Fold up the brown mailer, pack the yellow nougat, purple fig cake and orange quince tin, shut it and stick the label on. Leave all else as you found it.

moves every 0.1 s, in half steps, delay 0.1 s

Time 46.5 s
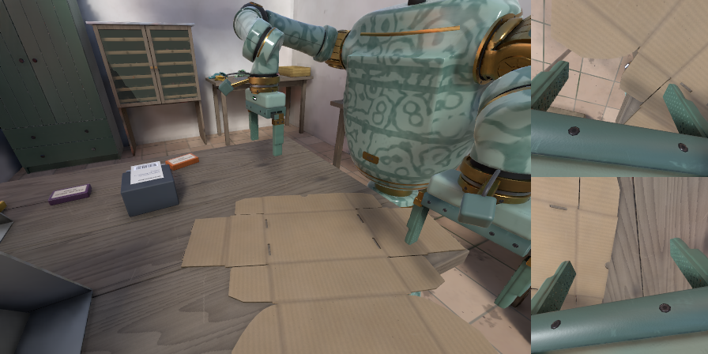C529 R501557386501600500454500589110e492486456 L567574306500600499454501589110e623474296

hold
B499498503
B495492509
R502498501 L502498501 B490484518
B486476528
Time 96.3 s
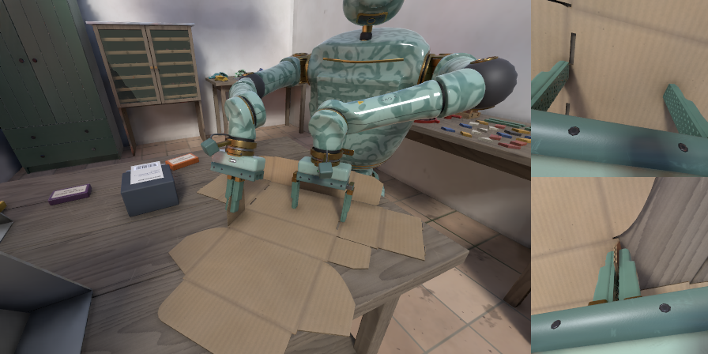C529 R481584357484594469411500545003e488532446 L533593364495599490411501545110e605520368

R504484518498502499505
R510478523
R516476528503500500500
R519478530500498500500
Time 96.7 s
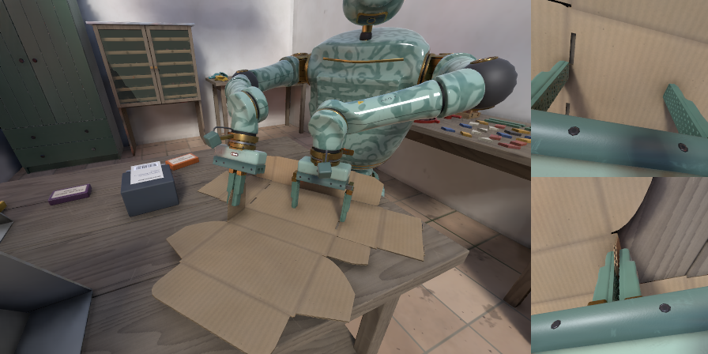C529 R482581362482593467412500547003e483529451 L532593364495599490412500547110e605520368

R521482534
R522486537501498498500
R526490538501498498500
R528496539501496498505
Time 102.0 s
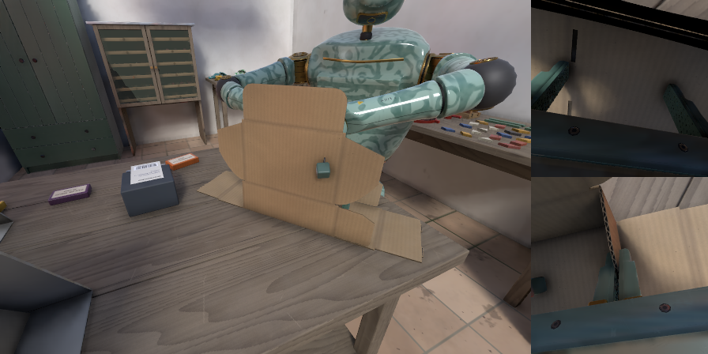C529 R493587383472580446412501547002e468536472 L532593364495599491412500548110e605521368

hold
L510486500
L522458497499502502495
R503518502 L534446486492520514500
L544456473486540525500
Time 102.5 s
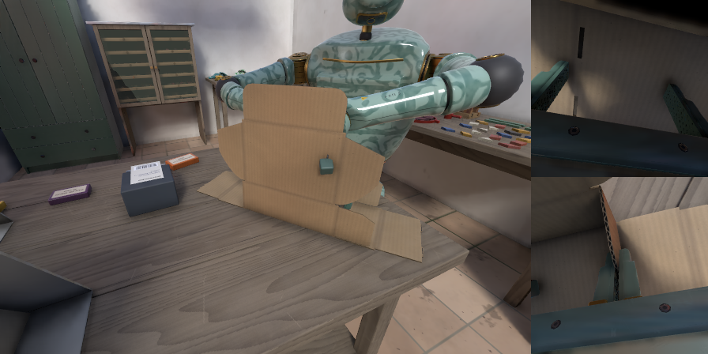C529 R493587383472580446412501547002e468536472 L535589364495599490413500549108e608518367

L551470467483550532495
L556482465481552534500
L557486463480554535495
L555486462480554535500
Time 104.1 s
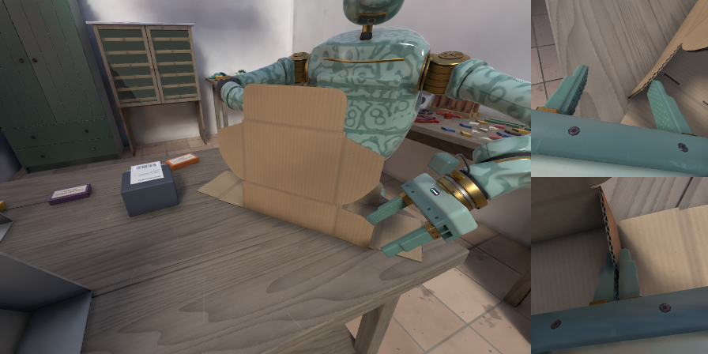C529 R493587383472579446412501547002e468536472 L548581330425566503504500600064e650537365

L497500500498500499495
hold
L498500499500500500495
hold
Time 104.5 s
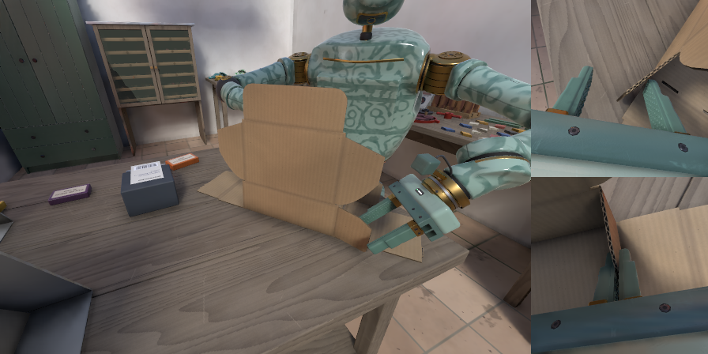C529 R493587383472579446412501547002e468536472 L547581330426567503504501600055e650537365

L500500500500500500495
hold
L498500499500498500495
hold
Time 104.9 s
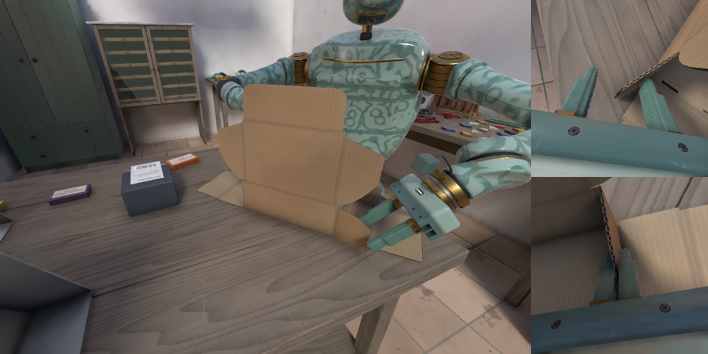C529 R493587383472579446412501547002e468537472 L547581330426567503504501600045e650537365

L503502505501498498495
L519502525502492497500
L531504542503480492495
L525504545505462487500
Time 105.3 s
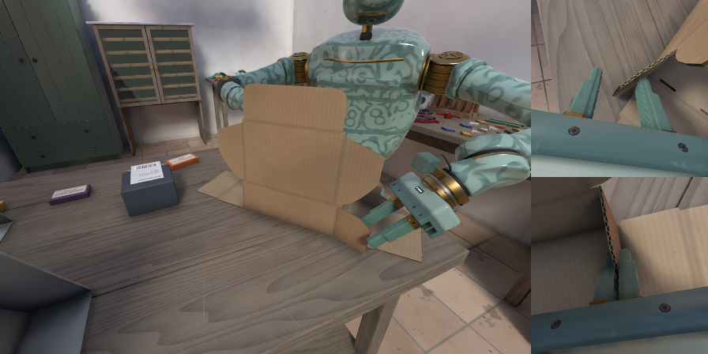C529 R493587383472579446412501547002e468537472 L549581334427568499499500600035e656535366

L514506544509450482495
L503504545512444481500
L494504546514442483495
L485504545515440484500
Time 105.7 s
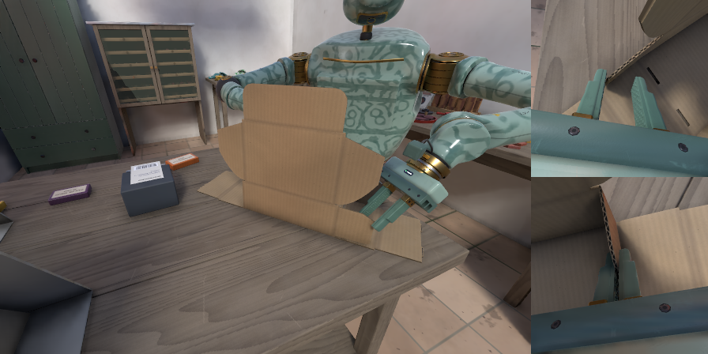C529 R492587383472579446412501547002e468537472 L553581343440577478462497593026e655529365

L480504538517438485495
L478504531518438486500
L475504529519440489495
L471504528516454492500
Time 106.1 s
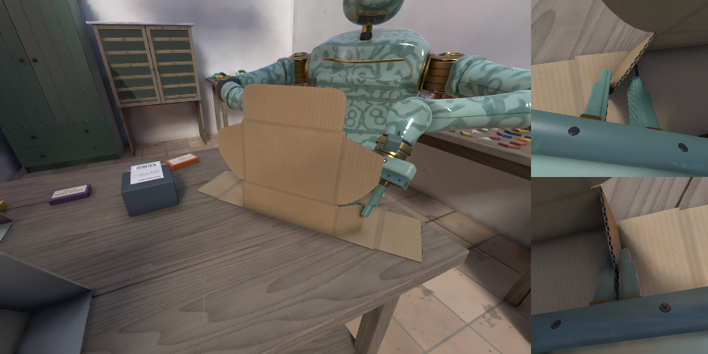C529 R492587383472579446412501547002e468537472 L549582350458584466429493570021e644527362

L465502526512468494495
L460502522
L456500517501496498497
L454502510502500501500
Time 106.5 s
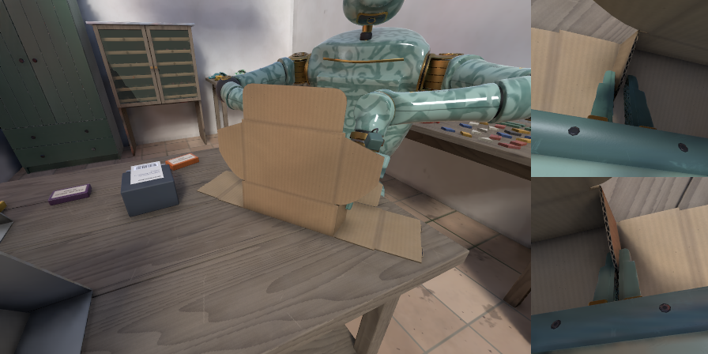C529 R492587383471579446412501547002e468536472 L543582355470589464413491549012e630524362

L451502505502500501497
L455502495502502501497
L456502498
L462502500
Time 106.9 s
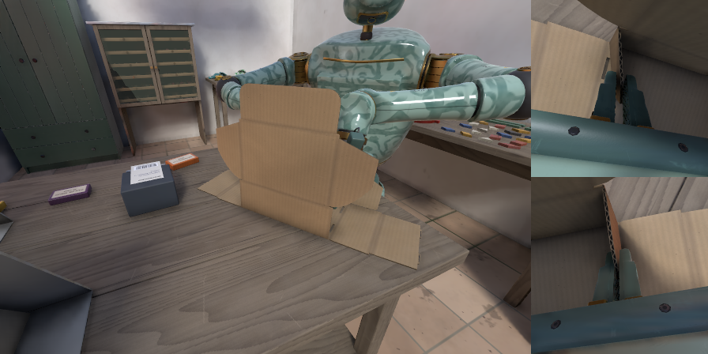C529 R491587384469579447413499550003e468536472 L534582354473589463412493546012e619524364

L468502498502508504497
hold
hold
hold
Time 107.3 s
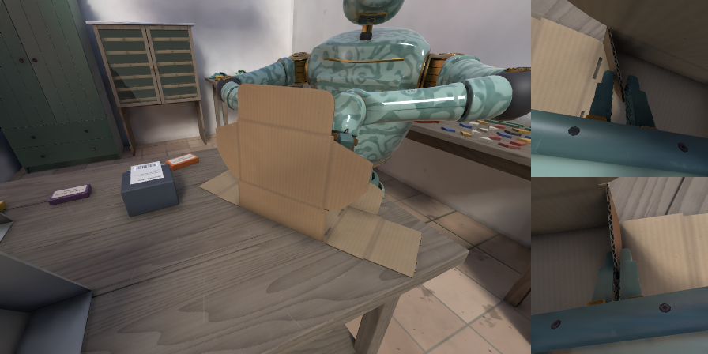C529 R491587384468578447414499550004e468537472 L531582353473589463412493546015e616524364

L512502517
L537502527502508504505
L554502519
L554502502502506501500
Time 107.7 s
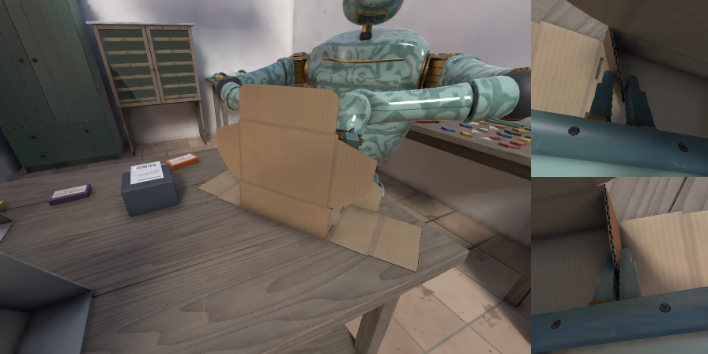C529 R492587383470578446413500549003e468537472 L536582356471588463413491548013e624524363

L554502484499514502505
L552498472494522501505
L542482482495524496505
L526464500496524492510
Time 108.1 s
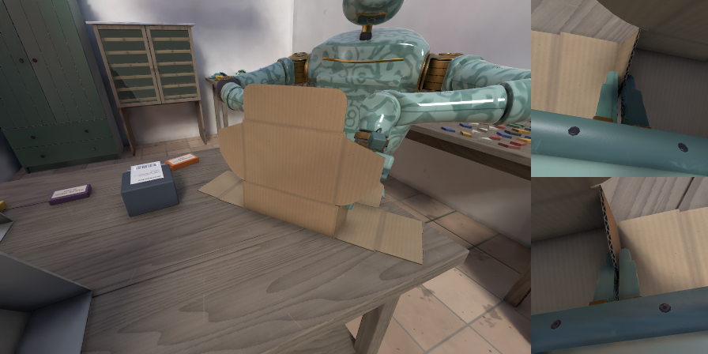C529 R493587383472578445411501546002e467537472 L547582353466587465419492559007e638525362

L518452509495534483503
L518454516494552475527
L513464528494562472500
L512472540493564469540e492466501
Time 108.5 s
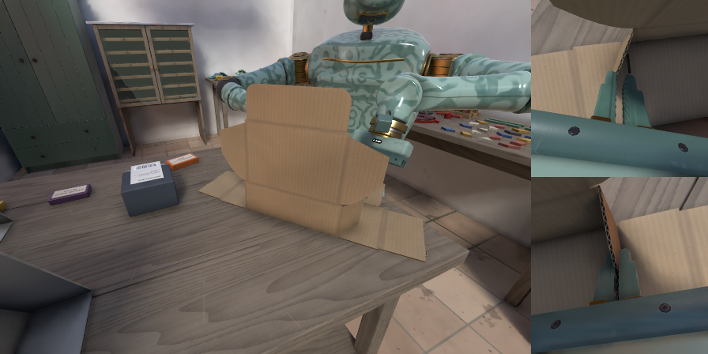C529 R494587382472578444411501546002e468537472 L552572355468591472441504580029e641519362

L509480547493564469535
L506488551493564469540
L505492552493564469531
L504496554493562469500
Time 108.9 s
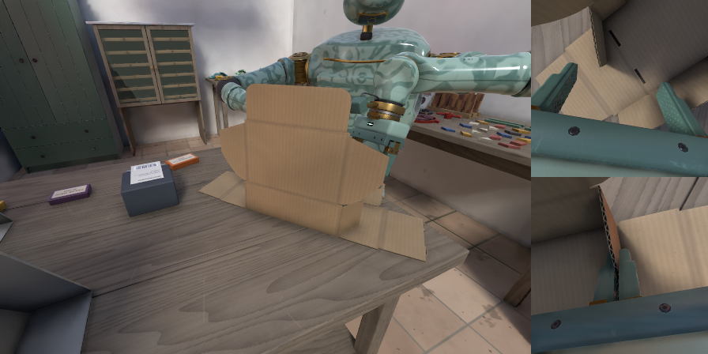C529 R494587382472578444411501546002e468537472 L554568365477595480486517598107e636514362

L502506550493562469500
L498520542494560472500
L493534528496544479500
L490542513498528486500
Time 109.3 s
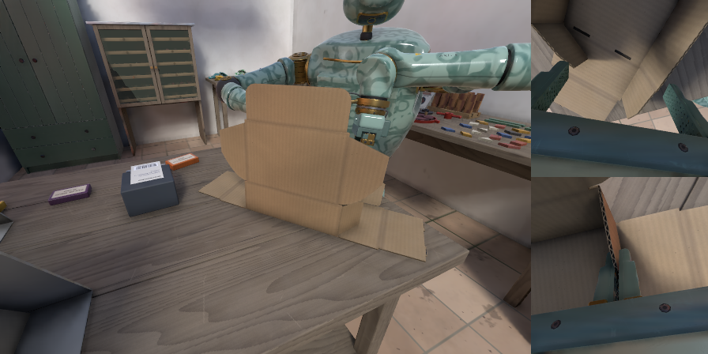C529 R494587382472578444411501546002e468537472 L554571375489598483534520592110e628514363

L492528504
hold
L499500502
L499500502500500500500
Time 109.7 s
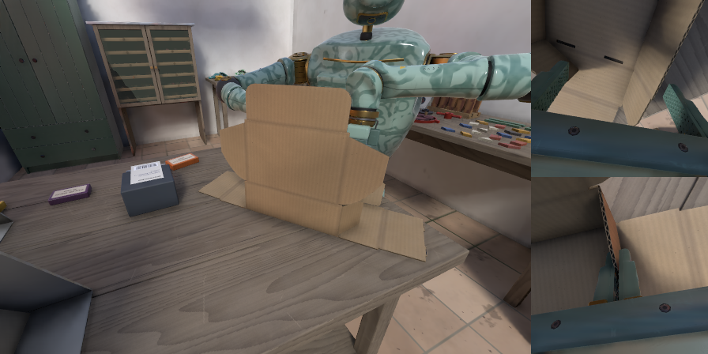C529 R494587382472578444411501546002e468537472 L553575376492598483542519589110e626516363

hold
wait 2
L496500499
hold
hold
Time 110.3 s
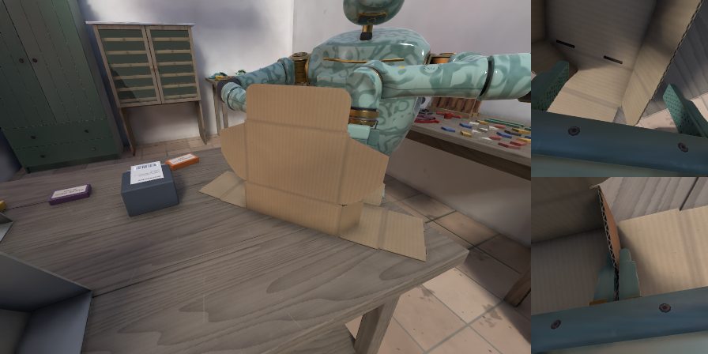C529 R494587382472578444411501546002e468537472 L553575376492598483542519589110e625516363

hold
L494500485503500500497
L486498469505500497500
L484498462508500496497
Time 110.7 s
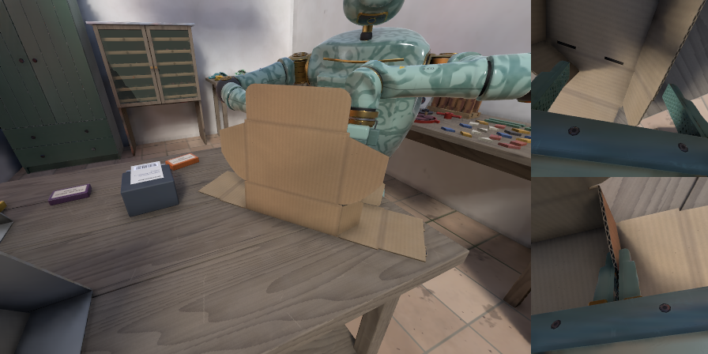C529 R494587382472578444411501546002e468537472 L552575374492599485542517589107e625516363

L484500465507500498500
L492510478
L496522492
L498532499498500499500
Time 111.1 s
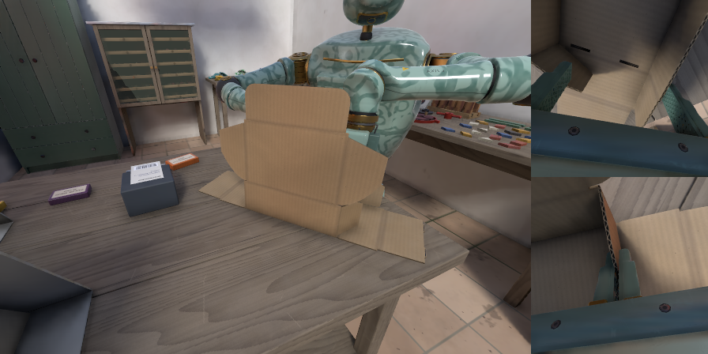C529 R493587383472578445411501546002e468537472 L550576368494599489542512590104e624518363

L498532499
L498522499
hold
hold
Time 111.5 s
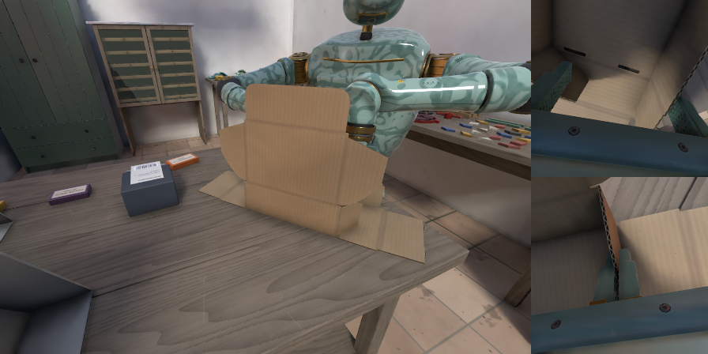C529 R493587383472578445411501546002e468537472 L550582368495599489543512590104e623521363

hold
L498508499
L498514499
L498512499
hold
